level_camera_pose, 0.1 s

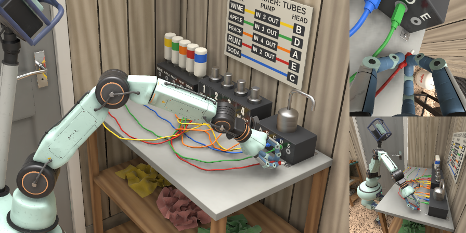R 342 931 1421, 72 68 11, 46 -35 -81, 7, tips 0 -15 146, 5 3 143, -11 9 146. Base. Camera 975, 1 48 88, 100 -1 0
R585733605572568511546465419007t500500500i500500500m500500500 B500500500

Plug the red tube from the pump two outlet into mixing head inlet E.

R584731605572569511546465419000t500504498i498499499m507494496
